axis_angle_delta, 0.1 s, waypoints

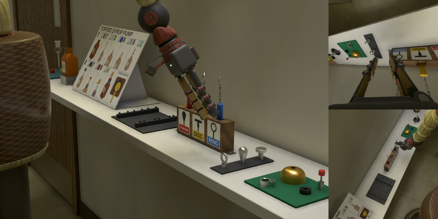R 373 -531 132, 28 -43 -86, 48 84 -26, 38. Camera -668 -1382 482, 69 67 -25, 70 -72 -1

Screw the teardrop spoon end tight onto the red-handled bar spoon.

position: -0.1 -3.6 -0.3; rotation: 0.70 0.69 0.18 9.3
